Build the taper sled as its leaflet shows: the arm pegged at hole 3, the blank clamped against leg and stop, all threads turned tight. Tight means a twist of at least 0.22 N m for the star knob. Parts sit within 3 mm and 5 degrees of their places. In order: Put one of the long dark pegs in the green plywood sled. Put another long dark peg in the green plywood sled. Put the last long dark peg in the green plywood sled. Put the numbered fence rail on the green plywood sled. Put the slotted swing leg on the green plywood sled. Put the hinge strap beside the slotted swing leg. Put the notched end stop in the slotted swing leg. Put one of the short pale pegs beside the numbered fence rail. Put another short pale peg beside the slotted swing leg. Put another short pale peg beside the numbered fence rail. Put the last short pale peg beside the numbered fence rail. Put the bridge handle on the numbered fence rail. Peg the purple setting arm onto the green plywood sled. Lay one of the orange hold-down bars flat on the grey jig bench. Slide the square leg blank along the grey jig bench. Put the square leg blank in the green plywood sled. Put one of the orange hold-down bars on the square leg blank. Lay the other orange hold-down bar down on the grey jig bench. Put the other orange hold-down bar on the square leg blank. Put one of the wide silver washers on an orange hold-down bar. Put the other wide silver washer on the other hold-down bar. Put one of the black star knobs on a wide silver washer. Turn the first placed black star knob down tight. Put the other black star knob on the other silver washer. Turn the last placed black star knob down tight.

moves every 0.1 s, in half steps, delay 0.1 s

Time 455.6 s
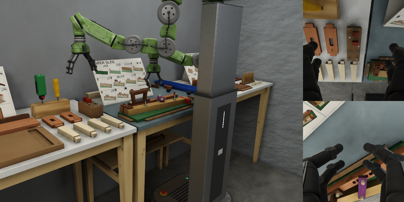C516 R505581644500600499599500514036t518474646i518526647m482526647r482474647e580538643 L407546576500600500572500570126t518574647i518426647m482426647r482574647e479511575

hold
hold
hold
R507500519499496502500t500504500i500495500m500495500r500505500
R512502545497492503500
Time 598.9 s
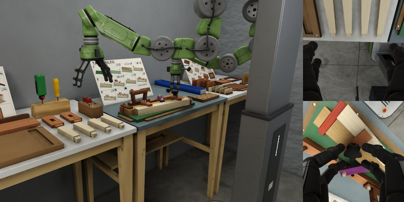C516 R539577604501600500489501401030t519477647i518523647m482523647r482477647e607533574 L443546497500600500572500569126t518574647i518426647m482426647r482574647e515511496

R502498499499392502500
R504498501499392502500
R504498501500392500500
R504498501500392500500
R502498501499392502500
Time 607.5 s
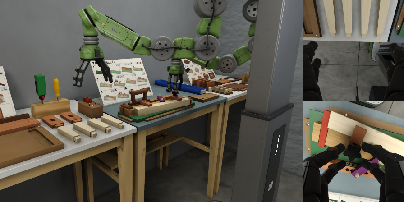C516 R539577604500600500459500409029t518477646i518523647m482522646r482477647e607535574 L443546497500600500572500569126t518574647i518426647m482426647r482574647e515511496

R504500499500392500500
R502498499500390500500
R502498501500390500500
R502498501499392502500
R504500499499392502500
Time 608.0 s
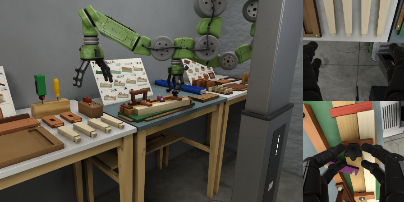C516 R539578604501600500558500418029t518477646i518523647m482522646r482477647e608531574 L443546497500600500572500569126t518574647i518426647m482426647r482574647e515511496

R504498499500392500500
R502498499500392500500
R502498501500392500500
R504500501500392500500
R502498501499392502500
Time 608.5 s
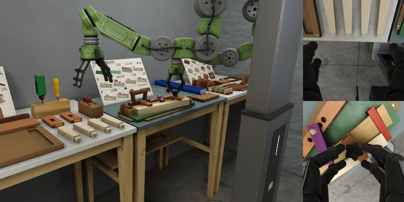C516 R539578604501600500600499508029t518477646i518523647m482522646r482477647e609526574 L443546497500600500572500569126t518574647i518426647m482426647r482574647e515511496

R502498501499392502500
R504500499500390500500
R504500499500392500500
R502502499499398502500
R502518501499426502500e502488501
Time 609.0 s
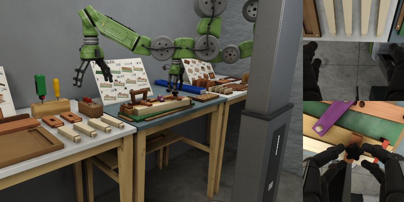C516 R539578604500600500544500590029t518477646i518523647m482522646r482477647e609522573 L443546497500600500572500569126t518574647i518426647m482426647r482574647e515511496

R504528501500456500500
R504520501500480500500
hold
hold
hold
hold
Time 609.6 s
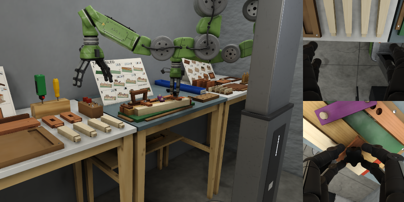C516 R539582604500600500516500599029t518477646i518523647m482522646r482477647e610521573 L443546497500600500572500569126t518574647i518426647m482426647r482574647e515511496

hold
hold
R504498501
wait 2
Ri500499500r500501500
Rt500506500i500494500m500495501r500507500
Rt500511500i500490500m500490501r500511500
Rt500503499i500495499m500496499r500506498
Rt500506497i500489496m500491496r500510496
Rt500511494i500481491m500486492r500514492
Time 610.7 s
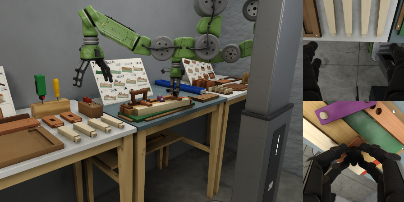C516 R539582604500600500517500599022t518481647i518519648m482516647r482485647e610521573 L443546497500600500572500569126t518574647i518426647m482426647r482574647e515511496

Rt500508496i500486494m500492496r500507497
R504498499500528500500t500508497m500496499r500503499
R504498499500572500500i500488495
R502498499500600500500
R502498499502608501500t500510497i500486495m500494498r500505498
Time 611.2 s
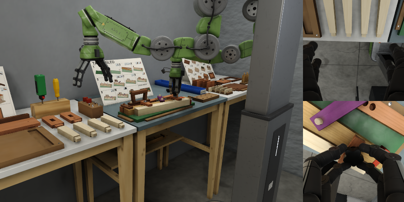C516 R539582604500600500541500591020t519481646i518518646m482512644r482488644e610522573 L443546497500600500572500569126t518574647i518426647m482426647r482574647e515511496

R502498499502608501500t500511496i500484494m500492497r500507497
R502498499500608500500t500512495i500482492m500490495r500509496
R502498499500610500500
R502498499500608500500m500491496r500508497
R502498499500608500500
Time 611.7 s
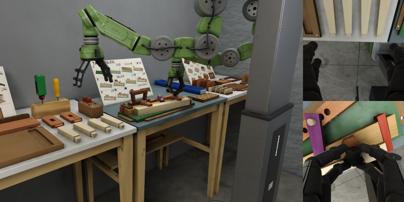C516 R539582604500600500598500522020t519482646i518518646m482512644r482488644e609527573 L443546497500600500572500569126t518574647i518426647m482426647r482574647e515511496

R502498499500608500500
R502498499500610500500
R502498499500608500500
R502498499500608500500
R502498501500608500500
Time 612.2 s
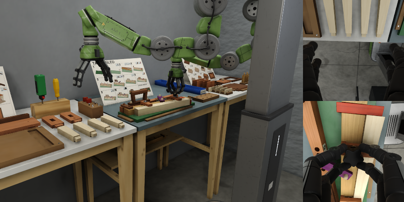C516 R539582604500600500561500421019t519482646i518517646m482511644r482488644e609531574 L443546497500600500572500569126t518574647i518426647m482426647r482574647e515511496

R502498501500608500500
R502498501501608498500
R502498501501610498500
R502498501500610500500
R504498499499608502500r500507498
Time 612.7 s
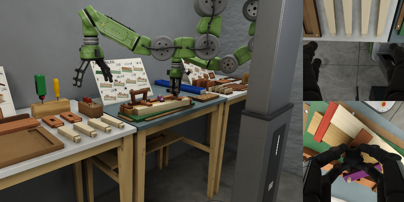C516 R539582604501600500473500404019t519482646i518517646m482512644r482488644e608535574 L443546497500600500572500569126t518574647i518426647m482426647r482574647e515511496

R504498501500608500500
R502498501498610499500
R502498499500608500500
R504498499500608500500
R504498499500608500500
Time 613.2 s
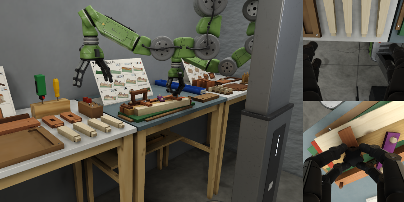C516 R539582604500600500401500485019t519482646i518517646m482512644r482488644e607539574 L443546497500600500572500569126t518574647i518426647m482426647r482574647e515511496

R504498499500608500500
R504498499499608502500
R504498499499608502500
R504498499500608500500
R502498499500580500500
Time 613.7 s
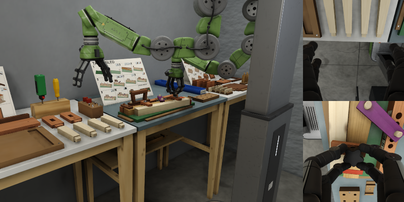C516 R539582604500600500436500577019t519482645i518517646m482512644r482488644e607543575 L443546497500600500572500569126t518574647i518426647m482426647r482574647e515511496

R502498499500536500500t499512495i501482492r501506498
Rt499510496i501484494m501493497r501504499
Rt499509497i501486495m501495498r501502500
R504498499499500502500t500510496i501485494m501493497r501503499
Rt500505498i500493497m500497498r500502499
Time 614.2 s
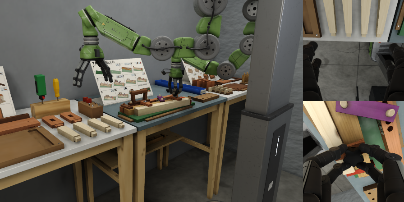C516 R539582604500600500468500595020t518482646i518518646m482512644r482488645e606543575 L443546497500600500572500569126t518574647i518426647m482426647r482574647e515511496

Rt500500499i500499500m500499500r500501500
Rt500499500i500501500m500501500r500499500
Rt500498500i500501500m500501500r500498500
Rt500498500i500501500m500502500r500497500
Rt500498500i500501499r500497500
Rm500502500
Rt500501500m500501500r500498500
R502488501500492500500
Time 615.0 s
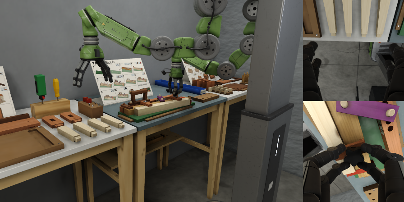C516 R539582604500600500468500595026t519479646i518521646m482515644r482486645e607544575 L443546497500600500572500569126t518574647i518426647m482426647r482574647e515511496

R502470501500478500500
R502472499500450500500
R504488499500416500500t500499501i500500501m500503501r500496501
R504496499500398500500t500498501i500501501m500505502r500495502
R502498501500392500500m500506502r500495502
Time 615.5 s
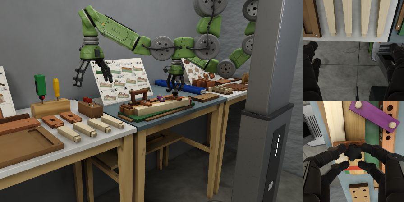C516 R539578604500600500434500576026t519480646i518521646m482516644r482483645e606541575 L443546497500600500572500569126t518574647i518426647m482426647r482574647e515511496

R502500501500392500500i500501500r500496501
R504500501500392500500t500499500i500501500m500503501
R502498501500392500500
R502498499500392500500
R502498499500392500500
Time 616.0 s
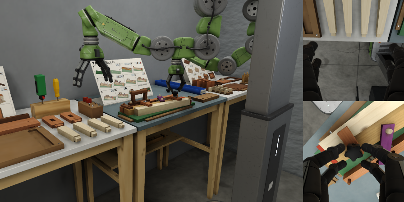C516 R539578604500600500402500482029t519478646i518522646m482522646r482478646e607537575 L443546497500600500572500569126t518574647i518426647m482426647r482574647e515511496

R504500499500390500500
R504498501500390500500
R502498501500392500500
R502500501499392502500
R502500499499392502500
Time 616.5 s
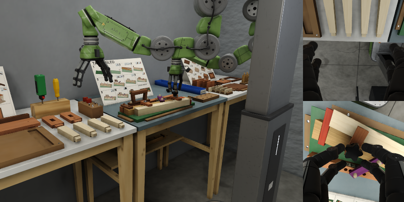C516 R539578604501600500465500406029t519477646i518523646m482522647r482477647e607533574 L443546497500600500572500569126t518574647i518426647m482426647r482574647e515511496

R504498499500392500500
R504498501500390500500
R502498501500392500500
R502498501500392500500
R502498499499392502500
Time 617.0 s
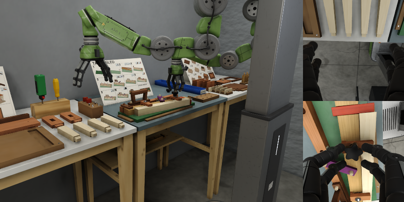C516 R539578604501600500563500422029t519477646i518523646m482522647r482477647e608529574 L443546497500600500572500569126t518574647i518426647m482426647r482574647e515511496

R504500499499392502500
R504498501502392501500
R504498501500392500500
R502498501500390500500
R502500499499392502500
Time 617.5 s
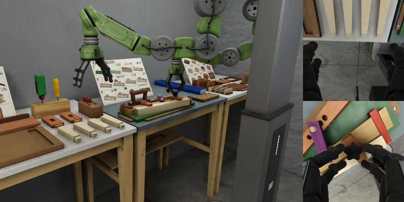C516 R539578604501600500599499514029t519477646i518523646m482522647r482477647e609525574 L443546497500600500572500569126t518574647i518426647m482426647r482574647e515511496

R502500499499392502500
R504498501500392500500
R504510501500410500500
R502526499500440500500
R502526499499468502500
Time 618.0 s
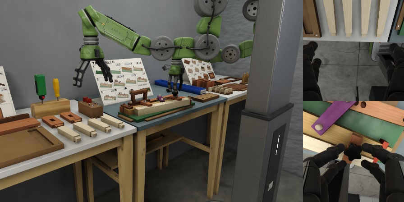C516 R539579604500600500543500590029t519477646i518523646m482522647r482477647e610522573 L443546497500600500572500569126t518574647i518426647m482426647r482574647e515511496

hold
R504502501
hold
hold
Rt500506500i500495500m500494500r500506500
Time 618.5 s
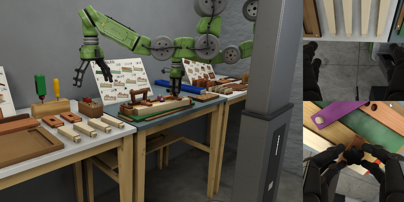C516 R539582604500600500530500595029t519477646i518523646m482522647r482477647e610523573 L443546497500600500572500569126t518574647i518426647m482426647r482574647e515511496

Rt500511500i500489500m500490500r500511500
Rt500503499i500496499m500495499r500505499
Rt500504498i500492497m500490496r500509496
Rt500506496i500488494m500484493r500516493
Rt500505498i500491496m500487495r500512495
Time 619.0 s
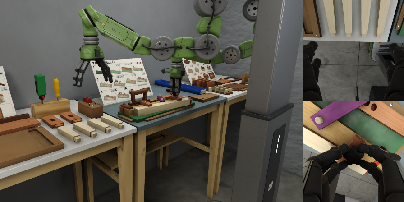C516 R539582604500600500530500595014t519485645i518515645m482518646r482482646e610523573 L443546497500600500572500569126t518574647i518426647m482426647r482574647e515511496

R502498499500528500500
R502496499500570500500i500496498
R502496499500596500500t500502499
R502498499500604500500i500495498m500487495r500513495
R502498501500606500500t500504498i500493497m500485494r500515494
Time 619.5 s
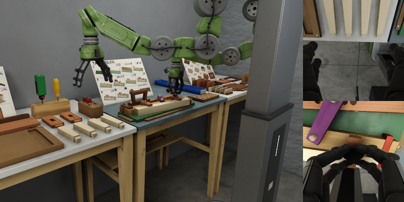C516 R539583604500600500575500566009t519487644i518512644m482518646r482482646e610525573 L443546497500600500572500569126t518574647i518426647m482426647r482574647e515511496

R502498501500606500500t500505498i500491496m500483493r500517493
R502498501500606500500t500506498i500490496m500482493r500518493
R502496501500604500500
R502496501501606498500
R502498501501606498500
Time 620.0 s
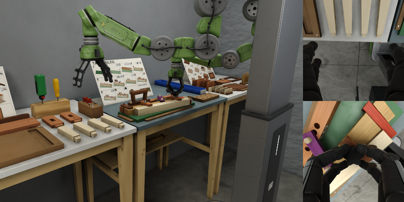C516 R539583604500600500596500472008t519488644i518511644m482517646r482483646e609529573 L443546497500600500572500569126t518574647i518426647m482426647r482574647e515511496

R504498501502606501500
R504496499502606501500
R504498499500604500500m500482492
R504498501498604499500
R504498501500606500500
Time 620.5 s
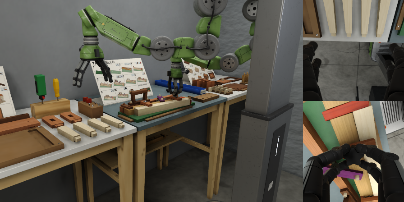C516 R539583604500600500528500404008t519487644i518511644m482517646r482483646e609533574 L443546497500600500572500569126t518574647i518426647m482426647r482574647e515511496

R504498499500606500500
R504496499500606500500
R504498499500604500500
R504498499500604500500
R504496499500606500500
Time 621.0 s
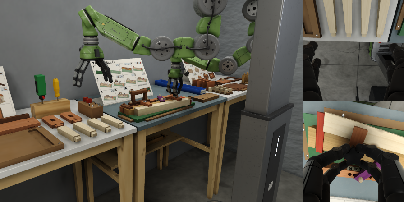C516 R539583604500600500434500425008t519488644i518511644m482517646r482483646e608537574 L443546497500600500572500569126t518574647i518426647m482426647r482574647e515511496

R504498499500606500500
R504498499499606502500
R504496499499604502500
R502498499500604500500
R503498497500606500500
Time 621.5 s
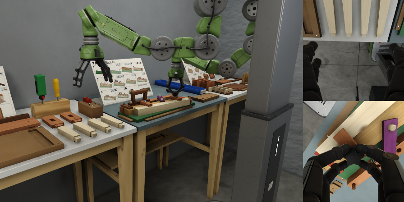C516 R539583604500600500401500515008t519488644i518511644m482517646r482483646e607541574 L443546497500600500572500569126t518574647i518426647m482426647r482574647e515511496

R502496499500606500500
R502496499500606500500
R502496499499604502500
R502498499499576502500
R502496499500534500500m500482493
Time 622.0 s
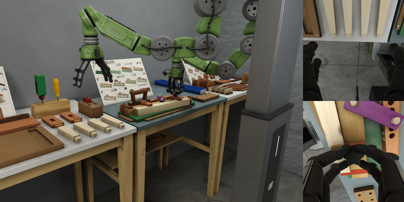C516 R539583604500600500457500590008t519488644i518511644m482517646r482483646e607543575 L443546497500600500572500569126t518574647i518426647m482426647r482574647e515511496

R502496499500508500500
hold
Ri500492497m500483493r500517493
Rt500502499i500496498m500492497r500508497
Rt500499500i500499500m500500501r500500501
Ri500501500m500501500r500499500
Rt500498500i500501500m500501500r500499500
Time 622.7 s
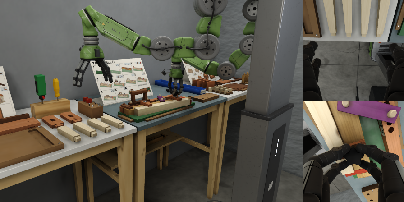C516 R539583604500600500465500594009t519487644i518512644m482519646r482482646e607544575 L443546497500600500572500569126t518574647i518426647m482426647r482574647e515511496

Rt500498500i500502499m500501499r500498499
Rt500497500i500503499m500502499r500497499
Ri500503500m500502499r500497500
Rt500498500i500503500r500498500
Rm500501500r500500501
Ri500501500m500499500r500501500
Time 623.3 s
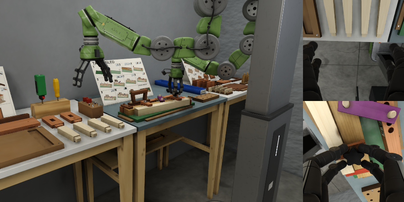C516 R539583604500600500465500593017t519483644i518516644m482522646r482478646e606544575 L443546497500600500572500569126t518574647i518426647m482426647r482574647e515511496

R502488501500492500500r500501500
R502472501500478500500i500499500
R502472499500450500500t500499501i500501501
R504486499500416500500t500498501i500502501m500500501r500499500
R504496499500396500500t500497501i500504502m500501501
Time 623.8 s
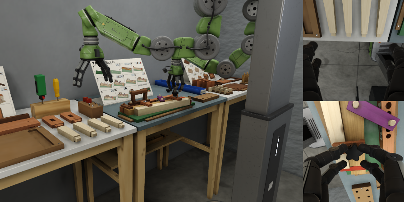C516 R539578604500600500440500580019t519482645i518517644m482521646r482479646e606542575 L443546497500600500572500569126t518574647i518426647m482426647r482574647e515511496

R502500501500392500500t500497501i500504502
R502500501500392500500t500497501i500504501m500501500
R502498501500392500500i500503501
R504498499500392500500r500499500
R504498499499392502500t500499500
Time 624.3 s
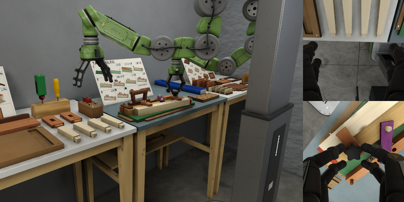C516 R539578604500600500400500500028t519478646i518522646m482522646r482478646e606538575 L443546497500600500572500569126t518574647i518426647m482426647r482574647e515511496

R502500499499390502500
R502500501500390500500
R502498501500392500500
R504498501500392500500
R502498499500392500500
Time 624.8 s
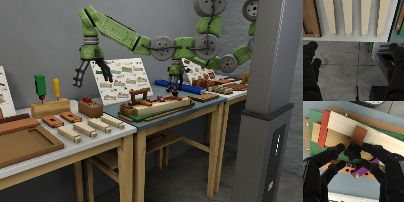C516 R539578604500600500450500414029t519477646i518523646m482523646r482477646e607535574 L443546497500600500572500569126t518574647i518426647m482426647r482574647e515511496

R502500499500392500500
R504498501499392502500
R504498501499392502500
R502498499500390500500
R502500499502390501500
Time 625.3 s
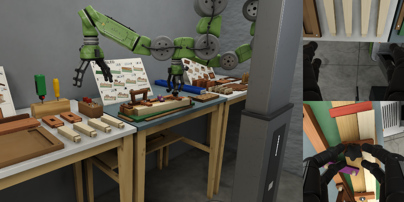C516 R539578604500600499548499412029t519477646i518523646m482523646r482477646e608531574 L443546497500600500572500569126t518574647i518426647m482426647r482574647e515511496

R502500501499392502500
R504500501500392500500
R504498501500392500500
R504498499499392502500
R504498499499392502500
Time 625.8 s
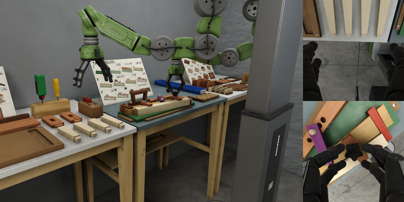C516 R539578604501600500600499508029t519477646i518523646m482523646r482477646e609526574 L443546497500600500572500569126t518574647i518426647m482426647r482574647e515511496

R502498499500392500500
R502500499500392500500
R502500501499392502500
R504510501499410502500
R504526501500440500500
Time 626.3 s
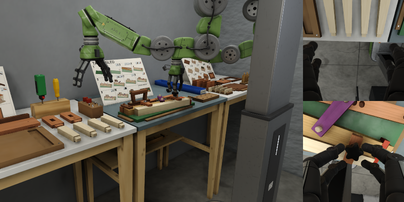C516 R539578604500600500546500589029t519477646i518523646m482523646r482477646e610522573 L443546497500600500572500569126t518574647i518426647m482426647r482574647e515511496

R502526501500468500500
Re502486499
R504502499e502486499
hold
hold
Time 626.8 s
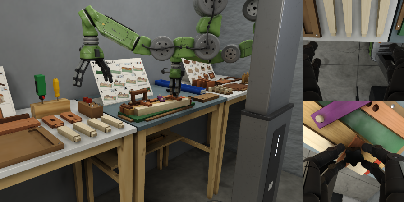C516 R539583604500600500526500596029t519477646i518523646m482523646r482477646e610521573 L443546497500600500572500569126t518574647i518426647m482426647r482574647e515511496

hold
Rt500504500i500495500m500496500r500504500
R502498501
Rt500504500i500495500m500496500r500504500
Rt500499500i500501500m500496500r500504500
Rm500496500r500504500
